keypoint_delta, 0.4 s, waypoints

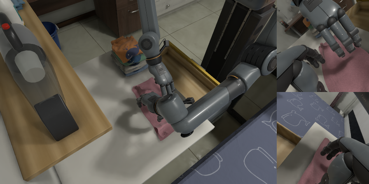R 111 696 509, 1 100 0, 52 -1 -86, 77, tips 16 0 124, 28 93 125, 6 94 125, -17 94 121. L 61 697 397, 0 100 1, 53 1 -85, 77, tips 16 0 124, 28 -93 124, 6 -94 124, -17 -93 121. Base. Camera 1496, 0 82 57, 100 0 0

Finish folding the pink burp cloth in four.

R517521474496500504502500498t501499500i500501500m500501500r500501500 L484522531501500495498500503t500501500i500499500m500499500r500498500 B500500500
